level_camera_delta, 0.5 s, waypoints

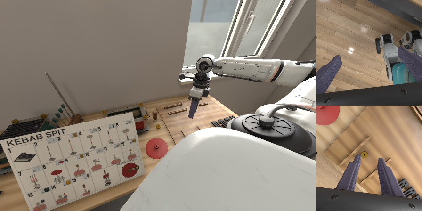R 185 381 426, 0 100 0, 53 0 85, 38. L -312 195 -197, 0 100 0, 61 0 79, 128. Base. Head -52 38. Camera 560, 0 61 79, 100 0 0

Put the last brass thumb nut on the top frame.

R517594466500459500500 L500500500 B500500500
